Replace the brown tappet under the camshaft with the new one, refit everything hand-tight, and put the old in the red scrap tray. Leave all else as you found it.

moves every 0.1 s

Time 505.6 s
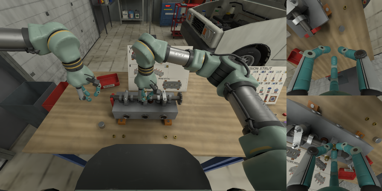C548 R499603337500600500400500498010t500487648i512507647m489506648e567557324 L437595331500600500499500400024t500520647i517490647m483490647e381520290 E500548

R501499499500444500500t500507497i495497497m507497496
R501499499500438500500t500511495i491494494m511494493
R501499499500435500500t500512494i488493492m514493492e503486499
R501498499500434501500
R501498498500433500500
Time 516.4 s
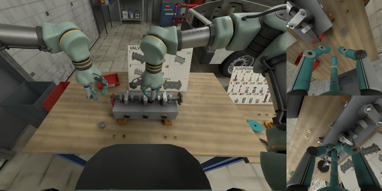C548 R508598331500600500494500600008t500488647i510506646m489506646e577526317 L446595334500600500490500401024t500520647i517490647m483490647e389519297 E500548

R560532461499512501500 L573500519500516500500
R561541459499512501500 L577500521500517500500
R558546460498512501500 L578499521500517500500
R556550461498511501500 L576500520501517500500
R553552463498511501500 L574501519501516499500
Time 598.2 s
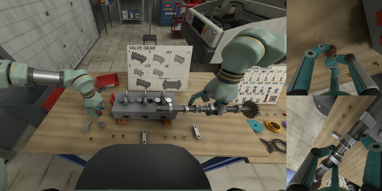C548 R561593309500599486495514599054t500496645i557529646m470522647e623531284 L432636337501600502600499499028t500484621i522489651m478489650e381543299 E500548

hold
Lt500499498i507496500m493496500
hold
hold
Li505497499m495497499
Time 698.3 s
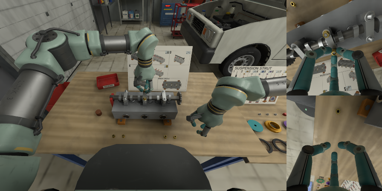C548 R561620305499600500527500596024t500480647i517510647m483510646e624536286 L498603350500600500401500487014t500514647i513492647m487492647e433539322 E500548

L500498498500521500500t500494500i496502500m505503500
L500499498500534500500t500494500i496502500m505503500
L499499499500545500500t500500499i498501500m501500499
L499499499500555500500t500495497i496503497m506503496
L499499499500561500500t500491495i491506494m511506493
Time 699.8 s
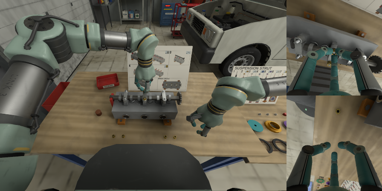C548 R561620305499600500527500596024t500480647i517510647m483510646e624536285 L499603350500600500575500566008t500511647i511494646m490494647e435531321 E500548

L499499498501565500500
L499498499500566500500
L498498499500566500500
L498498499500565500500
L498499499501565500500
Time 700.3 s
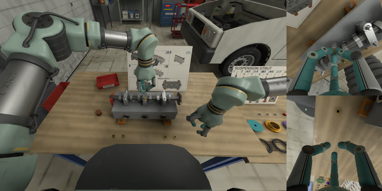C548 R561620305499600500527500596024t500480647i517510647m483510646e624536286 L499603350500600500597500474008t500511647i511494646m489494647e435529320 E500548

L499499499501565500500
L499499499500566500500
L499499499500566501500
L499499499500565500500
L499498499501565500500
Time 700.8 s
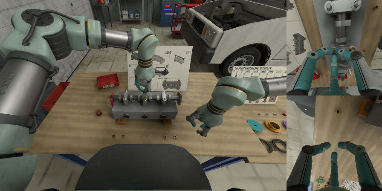C548 R561620305499600500527500596024t500480647i517510647m483510646e624536286 L499603350500600500532500405008t500511647i511494646m489494647e436528320 E500548

L499498499500565500500
L499498499500562500500
L499499499500544500500
hold
hold
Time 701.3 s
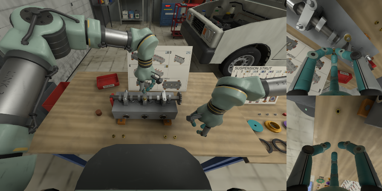C548 R561620305499600500527500596024t500480647i517510647m483510646e624536286 L499603350500600500466500406008t500511647i511494646m489494647e437527320 E500548

hold
Lt500493497i493505496m509505495
Lt500494497i495504497m507504496
L499498499500497500500t500498499i498501499m502501499
L499498499500493500500t500501500i500499500m499500500
L499499499500485500500t500502500i501499500m498499500
L499499499500475500500t500503500i503498500m497498500
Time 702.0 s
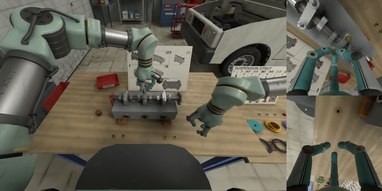C548 R561620305499600500527500596024t500480647i517510647m483510646e624536286 L498603350500600500473500404012t500514647i512493646m488493647e437527320 E500548

L499499499500458500500t500504500i504498500m497498500
L499499498500444500500t500504499m497498500
L499499498500435500500i502499500
L499499498500432499500
L499498499501431499500
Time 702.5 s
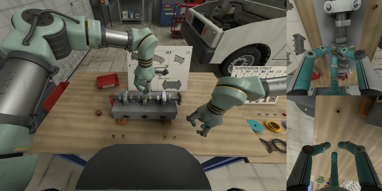C548 R561620305499600500527500596024t500480647i517510647m483510646e624536286 L499603350500600500549500413020t500518646i516491646m484491647e436528320 E500548

L499499499500431500500
L498499499500431500500
L499499499500431500500
L499499498500430500500
L499499498500430500500
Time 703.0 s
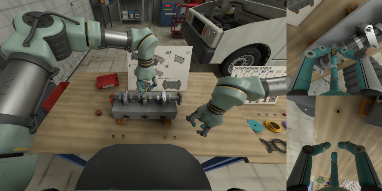C548 R561620305499600500527500596024t500480647i517510647m483510646e624536286 L499603350500600500600500498020t500518646i516491646m484491647e436529320 E500548

L499499499500431499500
L498498499501431500500
L498498499500431500500
L499498498500431500500
L499499499500431499500
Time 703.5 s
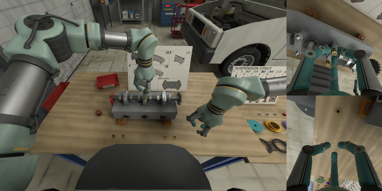C548 R561620305499600500527500596024t500480647i517510647m483510646e624536286 L498603350500600500552500585020t500518646i516491646m484491647e435531321 E500548

L499499499500431500500
L499499498500430500500e500511503
Re500504501 L499499498500430500500
L499499499500431500500
L499499499500431500500
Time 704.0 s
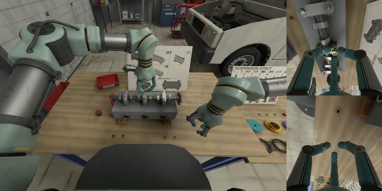C548 R561620305499600500527500596024t500480647i517510647m483510646e624537286 L498603350500600500452500588020t500518646i516491646m484491647e434534322 E500548

L499499499500431500500
L499499499500431499500
L499499498500431499500
L499499498500434500500
L499498499500454500500
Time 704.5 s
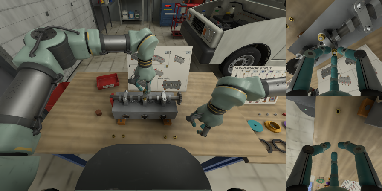C548 R561620305499600500527500596024t500480647i517510647m483510646e624537286 L499603350500600500400500505020t500518646i516491646m484491647e433538322 E500548

L499499499500476500500
hold
hold
hold
L499498499500494500500t500497500i497502500m504502499
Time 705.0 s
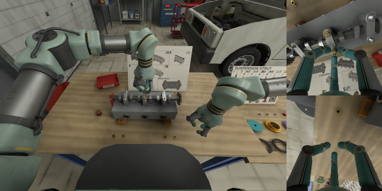C548 R561620305499600500527500596024t500480647i517510647m483510646e624537286 L499603350500600500401500483020t500518646i516491646m484491647e433539322 E500548

L499498499500491500500t500496500i496502500m505503499
L499498499500498500500i496502500m505503500
L499499498500513500500t500496500i496502500m504502500
L499499498500531500500t500496500i496502500m504502500
L499499498501545500500t500498500i500501500m500500499
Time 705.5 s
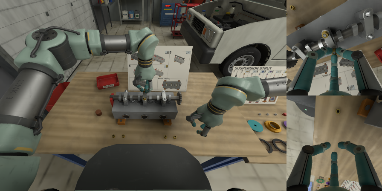C548 R561620305499600500527500596024t500480647i517510647m483510646e624537286 L499603350500600500400500499011t500513647i511493647m489494647e434538322 E500548

L499499499501556500500t500498498i496503497m506503497
L499499499500562500500t500494496i491506494m511505494
L499499499500566500500t500491495i488508492m514507492
L499499499500567500500i489507493m513506493
L498498499500568500500
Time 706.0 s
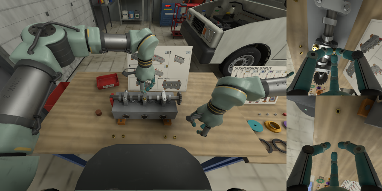C548 R561620305499600500527500596024t500480647i517510647m483510646e624537286 L499603350500600500440500580008t500513645i511494646m490495646e434535322 E500548

L498498499501567500500
L499498499501567500500
L499498499501567500500
L499498499500568500500
L499498499500568500500
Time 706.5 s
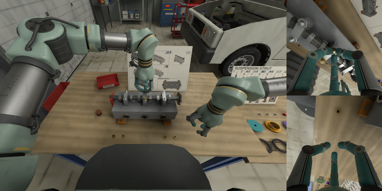C548 R561620305499600500527500596024t500480647i517510647m483510646e624537286 L499603350500600500527500596008t500512645i510494646m490494646e435532321 E500548

L499498499500567500500
L499498499501567500500
L499498499501567500500
L499498499501568500500
L499498499500568500500
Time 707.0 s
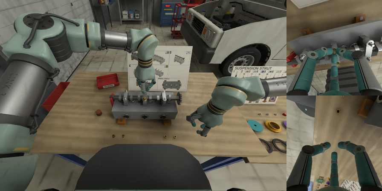C548 R561620305499600500527500596024t500480647i517510647m483510646e624537286 L499603350500600500598500519008t500512645i510493646m490494646e436530321 E500548

L499498499500567500500
L499498499500567500500
L499498499501567500500
L499499499501568500500
L499499499500568500500
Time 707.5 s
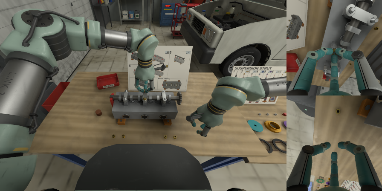C548 R561620305499600500527500596024t500480647i517510647m483510646e624537286 L499603350500600501568500427008t500512645i510494646m490494646e436528320 E500548

L499498499500567500500
L499498499500567500500
L499498499500567500500
L499498499500564500500
L499498498500545500500
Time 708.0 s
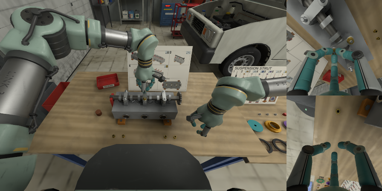C548 R561620305499600500527500596024t500480647i517510647m483510646e624537286 L498603350500600500477500403008t500513645i510494646m490494646e436527320 E500548

hold
L499498498501507500500t500494497i491506495m511505494
Lt500496498i493505496m510504495
hold
Lt500496498i495503497m507503496
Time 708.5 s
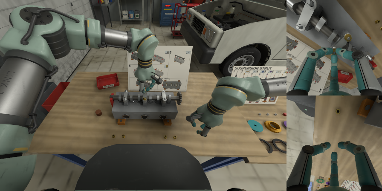C548 R561620305499600500527500596024t500480647i517510647m483510646e624537285 L498603350500600501465501406009t500513646i511494646m490494646e436527320 E500548

L499499498500497500500t500499499i498501499m502501499
L499499498500493500500t500501500i500499500m499500500
L499499499500485500500t500502500i502499500m498499500
L499499499500474500500t500503500i503498500m497499500
L499499499500458500500
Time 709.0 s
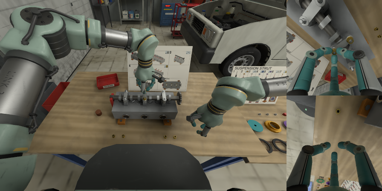C548 R561620305499600500527500596024t500480647i517510647m483510646e624537286 L498603350500600501486501401015t500516646i513492646m487493646e436527320 E500548

L499499499500444499500m497498500
L499498499500435499500i502499500
L499498498500432499500t500501501
L499498498500431500500t500502501m499499500
L499499498500431500500
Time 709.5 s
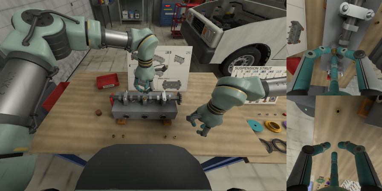C548 R561620305499600500527500596024t500480647i517510647m483510646e624537286 L499603350500600500574500432020t500518646i515491646m485491646e436528320 E500548

L499499499500431500500
L499499499500431499500
L498499499500431499500
L498499499500431499500
L499499499500431500500
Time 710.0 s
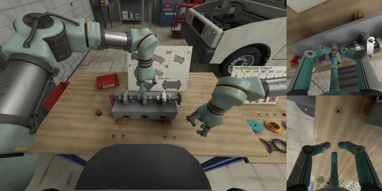C548 R561620305499600500527500596024t500480647i517510647m483510646e624537286 L498603350500600500596500529020t500518647i516491646m484491646e436529320 E500548

L499499499500430500500
L499499498500430500500
L499499498500431500500
L499498498500431500500
L499498499500431500500
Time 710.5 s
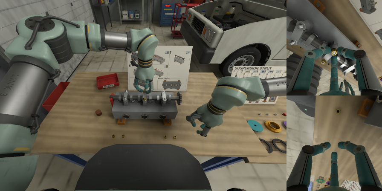C548 R561620305499600500527500596024t500480647i517510647m483510646e624537286 L499603350500600500523500597020t500518647i516491646m484491646e435531321 E500548

L499499499500431500500
L499499499500431500500
L499499499501431500500e500512503
L499499498500430499500
L499499498500430499500
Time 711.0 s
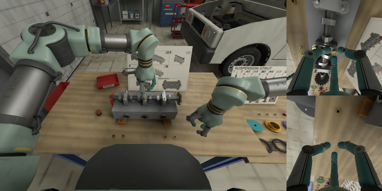C548 R561620305499600500527500596024t500480647i517510647m483510646e624537286 L499603350500600500428500569020t500518647i516491646m484491646e434535322 E500548

L499499499500431500500
L499498499500431500500
L499499499500435500500
L499499499500454500500
L498499498500476500500
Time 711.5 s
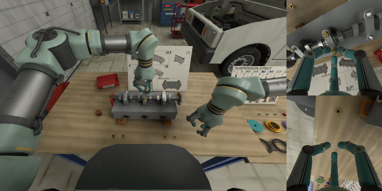C548 R561620305499600500527500596024t500480647i517510647m483510646e624537286 L499603350500600500401500487020t500518647i516491646m484491646e434538322 E500548

hold
hold
L499499499
L499499499500499500500t500496500i497502500m503502500
L499499499500494500500t500495500m504502500
L499498499500490500500t500495500i497502500m504502500
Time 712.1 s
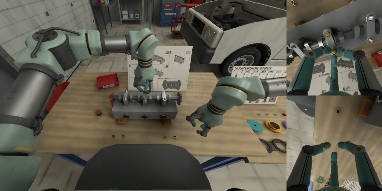C548 R561620305499600500527500596024t500480647i517510647m483510646e624537286 L498603350500600500402500482016t500515647i514492646m486492647e434539322 E500548

L499498499500498500500t500495500i496502500m504503500
L499498499500512500500t500495500i496502500m504503500
L499499499500531500500t500500499i496502500m505503500
L499499499500545500500t500497498i497502498m504502497
L499499499500556500500t500493496i493505495m509504494
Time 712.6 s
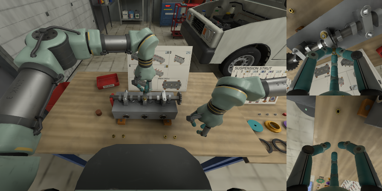C548 R561620305499600500527500596024t500480647i517510647m483510646e624537286 L499603350500600500400500506010t500513647i511493647m489494648e434537322 E500548

L499499498500562500500t500489495i489508493m513506492
L499499498500566499500i489508493
L499499498500567500500
L499498498500568500500
L499498498501568500500
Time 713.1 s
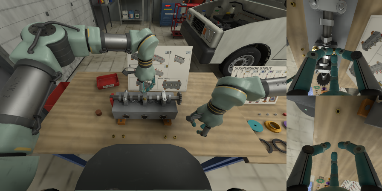C548 R561620305499600500527500596024t500480647i517510647m483510646e624537285 L499603350500600500448500585008t500512646i511493646m490494646e435534321 E500548

L499498499500568500500
L499499499500567500500
L499499499500567500500
L499498499500567500500
L499498499500568500500
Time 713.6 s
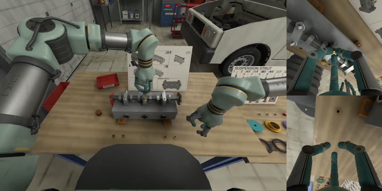C548 R561620305499600500527500596024t500480647i517510647m483510646e624537286 L499603350500600500545500589008t500512646i511493646m490494646e435532321 E500548

L498499499500568500500
L498499499500568500500
L498498499501567500500
L499498499500567500500
L499499499500567500500
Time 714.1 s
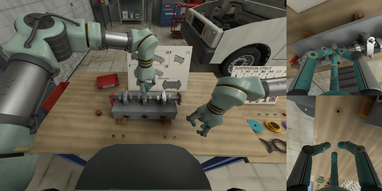C548 R561620305499600500527500596024t500480647i517510647m483510646e624537286 L498603350500600500600500509008t500512646i511493646m490494646e436529321 E500548

L499499499500568500500
L499499499500568499500
L499499499500568500500
L499499499500567500500
L499499499500567500500
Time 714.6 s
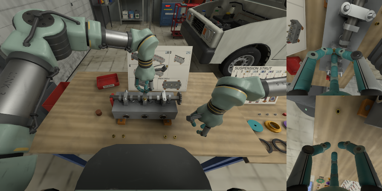C548 R561620305499600500527500596024t500480647i517510647m483510646e624537286 L499604350500600500560500420008t500512646i511493646m490494646e437528320 E500548

L499498499500567500500
L499498499500568500500
L499499499500564500500i490508493
L499499499500545500500
L499499499500524500500
